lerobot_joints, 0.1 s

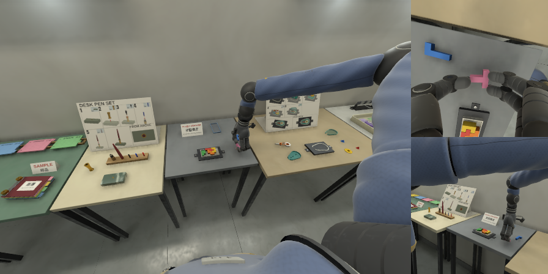R joints 109 53 -124 115 -68 3 -36, 672 -353 810, 0 0 -100, -100 -9 0, 31, tips 0 -28 158, 15 25 160, -15 25 160. Torso joints 622. Camera 137 -26 1443, 71 -16 -68, -22 -98 0
{"j1.pos": 109.2, "j2.pos": 52.7, "j3.pos": -124.3, "j4.pos": 114.7, "j5.pos": -68.2, "j6.pos": 2.5, "j7.pos": -35.9, "grip.pos": 20, "thumb_x.pos": 0.0, "thumb_y.pos": -28.2, "thumb_z.pos": 158.3, "index_x.pos": 15.2, "index_y.pos": 25.0, "index_z.pos": 159.9, "middle_x.pos": -15.2, "middle_y.pos": 25.1, "middle_z.pos": 159.9, "t1.pos": 622.5}

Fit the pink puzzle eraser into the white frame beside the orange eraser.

{"j1.pos": 110.5, "j2.pos": 49.2, "j3.pos": -122.6, "j4.pos": 116.2, "j5.pos": -69.6, "j6.pos": 4.3, "j7.pos": -29.4, "grip.pos": 10, "thumb_x.pos": 0.0, "thumb_y.pos": -24.2, "thumb_z.pos": 157.3, "index_x.pos": 15.2, "index_y.pos": 21.1, "index_z.pos": 158.9, "middle_x.pos": -15.2, "middle_y.pos": 21.1, "middle_z.pos": 158.8, "t1.pos": 621.5}
